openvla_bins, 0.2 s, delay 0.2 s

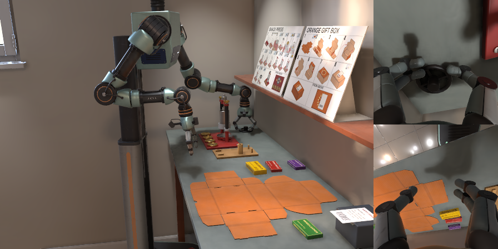R 24 102 1667, 18 96 23, 12 -26 96, 74, tips 0 -46 145, 12 45 147, -12 45 147. L 349 36 2318, 4 97 25, -97 -2 23, 38, tips 0 28 129, 12 -27 131, -12 -27 130. Base. Camera 645, -4 -97 -25

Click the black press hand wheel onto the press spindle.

128 128 128 128 128 128 150 128 128 128 128 128 128 128 128 128 130 126 134 128 128 128 77 128 128 128 128 128 128 128 128 128 128 128 128
